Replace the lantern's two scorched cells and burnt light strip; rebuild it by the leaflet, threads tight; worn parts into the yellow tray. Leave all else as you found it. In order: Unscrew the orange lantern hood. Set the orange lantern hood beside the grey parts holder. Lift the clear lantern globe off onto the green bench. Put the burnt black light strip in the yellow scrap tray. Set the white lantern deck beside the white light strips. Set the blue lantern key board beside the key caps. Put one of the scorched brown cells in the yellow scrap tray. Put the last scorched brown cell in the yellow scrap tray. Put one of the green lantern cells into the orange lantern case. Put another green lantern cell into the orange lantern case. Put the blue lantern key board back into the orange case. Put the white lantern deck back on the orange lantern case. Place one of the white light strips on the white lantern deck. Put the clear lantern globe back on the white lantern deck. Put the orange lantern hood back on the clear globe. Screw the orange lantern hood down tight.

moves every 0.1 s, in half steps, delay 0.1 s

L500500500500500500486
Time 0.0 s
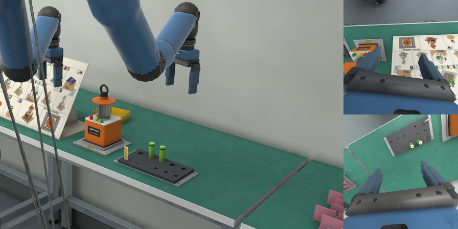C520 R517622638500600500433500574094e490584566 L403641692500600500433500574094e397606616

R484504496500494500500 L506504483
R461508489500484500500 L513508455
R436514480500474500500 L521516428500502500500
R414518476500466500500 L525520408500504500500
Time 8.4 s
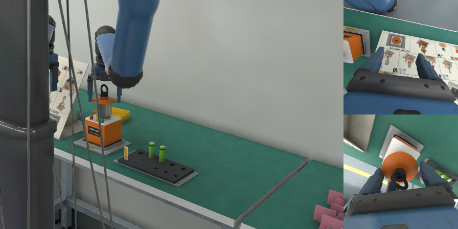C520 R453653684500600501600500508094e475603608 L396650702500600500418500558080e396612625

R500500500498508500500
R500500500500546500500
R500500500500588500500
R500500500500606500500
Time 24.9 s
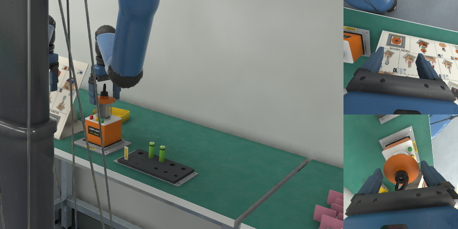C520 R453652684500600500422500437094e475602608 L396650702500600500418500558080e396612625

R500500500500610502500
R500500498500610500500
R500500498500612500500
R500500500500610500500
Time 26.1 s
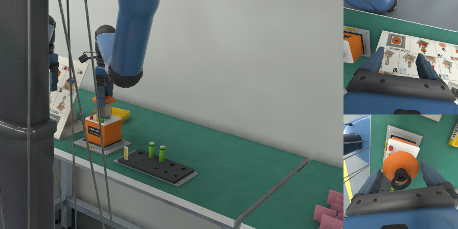C520 R453652684500600500526500597094e475602608 L396650702500600500418500558080e396612625

R500500498500610500500
R500500500500602500500
R500498500500564500500
hold
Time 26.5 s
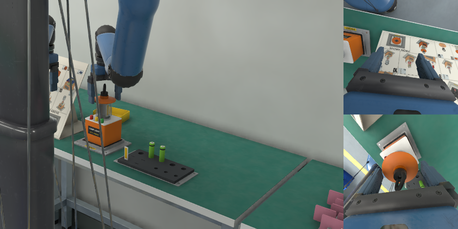C520 R453652684500600499583500556094e475602608 L396650702500600500418500558080e396612625

R500500500500504500500
R500500500500500500479
hold
hold
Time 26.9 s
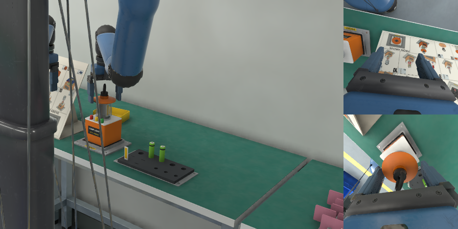C520 R453652684500600499588500548094e475602608 L396650702500600500418500558080e396612625

hold
hold
hold
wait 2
R500500500500454500500
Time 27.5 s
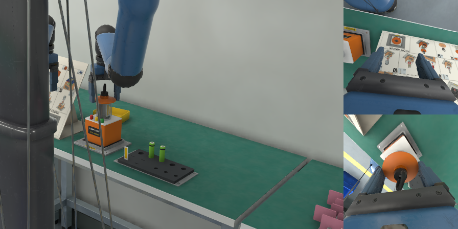C520 R453652684500600499588500548083e475602608 L396650702500600500418500558080e396612625

R500500500500408500500
R500500500500392500500
R500500500500390500500
R500500500500390500500
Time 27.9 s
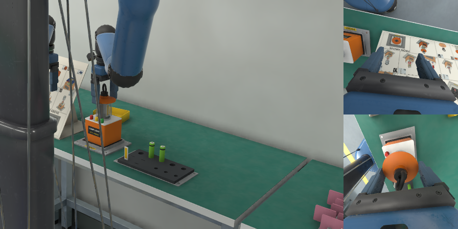C520 R453652684500600500550500587083e475602608 L396650702500600500418500558080e396612625

R500500498500388500500
R500500498500388500500
R500500498500390500500
R500500496500390500500
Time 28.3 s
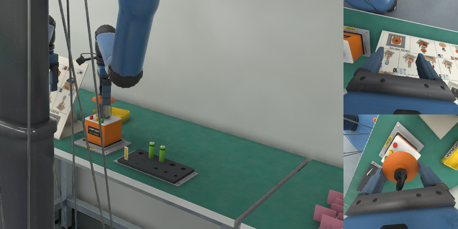C520 R453652685500600501468500595083e475602608 L396650702500600500418500558080e396612625

R500500496498390500500
R500500496498390500500
R500500496498390500500
R502500496498390498500
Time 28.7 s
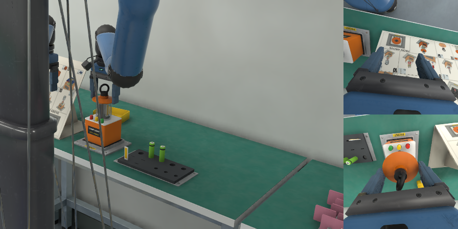C520 R452652685500600501409499540083e475602608 L396650702500600500418500558080e396612625

R502502496498388498500
R502502496498390498500
R502502496498390498500
R502502496500390498500
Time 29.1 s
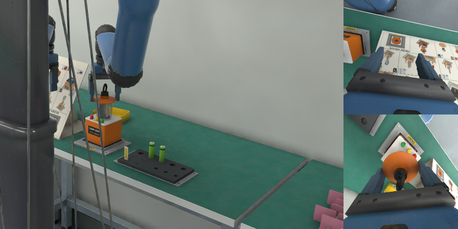C520 R452652685499600501405500469083e475602608 L396650702500600500418500558080e396611625

R502500496500390498500
R502502496500390500500
R502502498498390500500
R502502498498390498500
